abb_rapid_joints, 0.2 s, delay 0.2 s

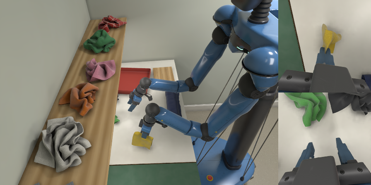R joints -11 19 93 -3 -80 6, 648 -115 844, 52 5 -85, 9 -100 -1, 60. L joints -9 16 108 -2 -110 -10, 551 153 873, 25 0 -97, -29 -95 -7, 3. Torso joints 619. Base. Camera 497 844 1855, 6 -73 -68, -100 -1 -8
T_ROB_R: MoveAbsJ [-11.1,18.7,93.1,-2.8,-80.1,5.6], vmax, fine, tool0;
T_ROB_R: g_MoveTo 59.6;
T_ROB_L: MoveAbsJ [-8.5,16.0,107.8,-2.1,-109.5,-10.0], vmax, fine, tool0;
T_ROB_L: g_MoveTo 2.7;
Set_torso [618.6];
Set_base [0.0,0.0,0.0];

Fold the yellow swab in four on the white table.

T_ROB_L: MoveAbsJ [-9.3,13.6,112.0,-5.0,-107.5,-24.9], vmax, fine, tool0;
T_ROB_L: g_MoveTo 4.2;
Set_base [0.0,0.1,0.0];
